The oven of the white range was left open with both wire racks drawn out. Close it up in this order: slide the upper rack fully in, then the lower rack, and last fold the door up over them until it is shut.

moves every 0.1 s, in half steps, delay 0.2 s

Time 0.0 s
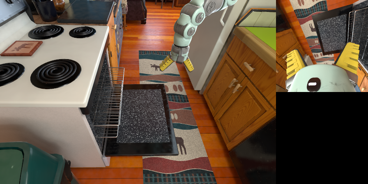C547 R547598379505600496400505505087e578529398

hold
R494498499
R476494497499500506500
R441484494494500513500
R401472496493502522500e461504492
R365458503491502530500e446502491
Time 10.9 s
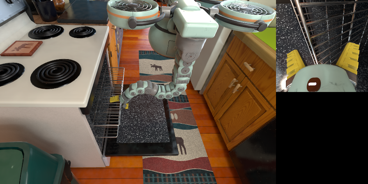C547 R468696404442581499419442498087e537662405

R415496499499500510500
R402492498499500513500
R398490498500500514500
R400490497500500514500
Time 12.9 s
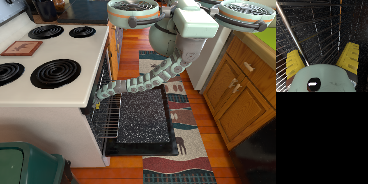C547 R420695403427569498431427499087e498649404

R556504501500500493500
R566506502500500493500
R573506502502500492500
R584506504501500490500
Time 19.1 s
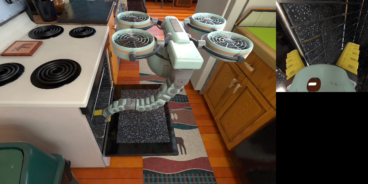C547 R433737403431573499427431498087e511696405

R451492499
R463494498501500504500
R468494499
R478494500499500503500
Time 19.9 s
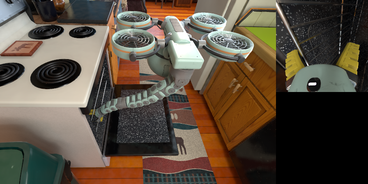C547 R420737403427569498431427498087e496687404

R504494499
R519496499499500503500
R536498500499500503500
R556504501
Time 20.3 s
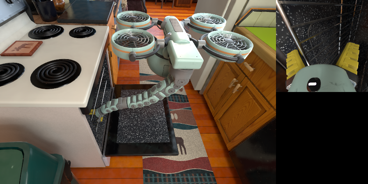C547 R420736403427568498432427499087e498688404

R569504502501500502500
R579504503501500504500
R586506503501500504500
R598506502501500504500
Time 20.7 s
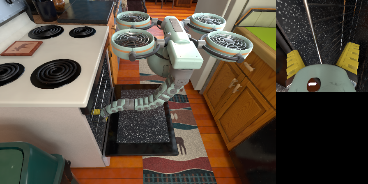C547 R432735403426567498433426498087e509696405

R608506503501500504500
R615506503499500506500
R618506503499500506500
R619508502501500504500
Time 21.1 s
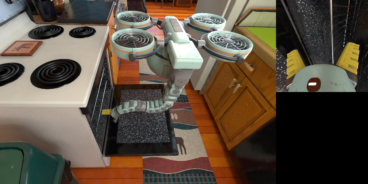C547 R451735403423564498436423498087e529704405

R619508502502500506500
R619510502501500509500
R618510503499500513500
R619516502499500513500
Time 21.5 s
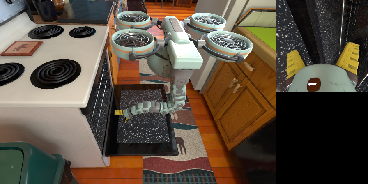C547 R475736404420560498440420498087e554706406

R619516502499500517500
R619520502501500519500
R619522502499500520500
R618522503499500520500
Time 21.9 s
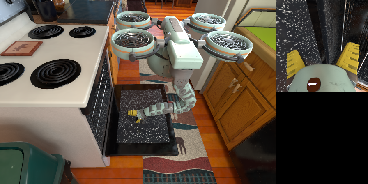C547 R498738404415552498448415499087e580704406

R618520503499500520500
R620520504501500519500
R620516504499502517500
R619514502498502516500e569478495
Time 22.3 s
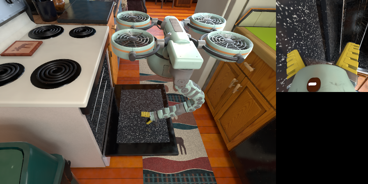C547 R521742405409541498459409499087e601699407

R619514502499500513500e560478493
R619508502501500512500
R619504502499500510500
R618504503499500510500
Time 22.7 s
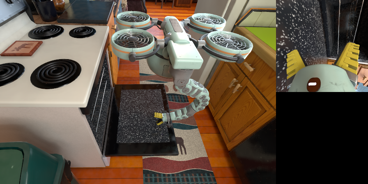C547 R545744405405531498469405500087e615694407

R616506504500500507500
R613514504501500497500
R610528503501500487500
R600542503501500476500
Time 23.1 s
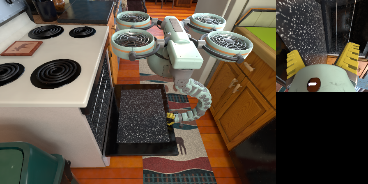C547 R568745406404526498474404499087e624691407

R589554503501500466500
R572564503501500458500e504500492
R556570501502500456500e502504492
R548576499502502456500
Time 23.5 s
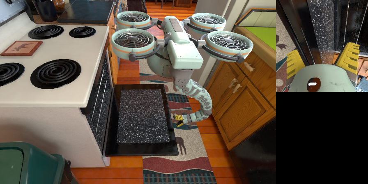C547 R588753406410543498457410499087e627690408

R542576501500500457500
R536576503501500458500
R533576502503500457500
R529568500502500460500
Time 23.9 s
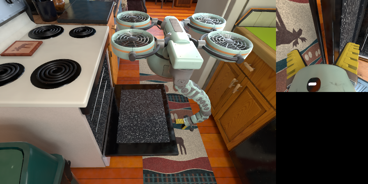C547 R597768406426567498433426499087e625693407

R523556499499500467500
R514534500500502478500
hold
hold
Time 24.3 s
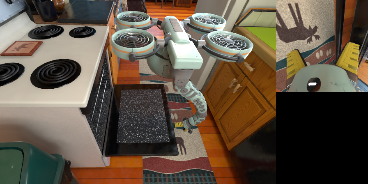C547 R602781406444583499417444498087e619698407

hold
hold
R500504500
R500516500e499516498
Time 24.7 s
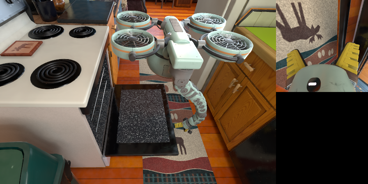C547 R603781406445584499416445499087e620698407

R500534500e499534498
R498548501e497550499
R498556501e486560500
R498550501e491554501
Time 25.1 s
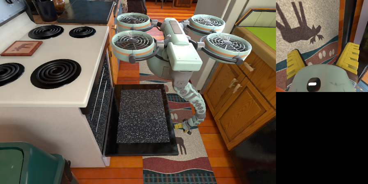C547 R603786406446584499416446499087e619701406

R497546499e496548501
R502540499e507536500
R502530499e521524498
hold
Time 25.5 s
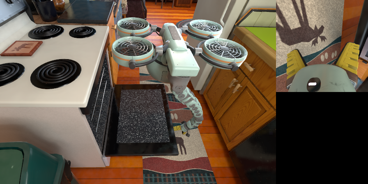C547 R602796406445584499416445499087e617712407

hold
R503498501
hold
hold
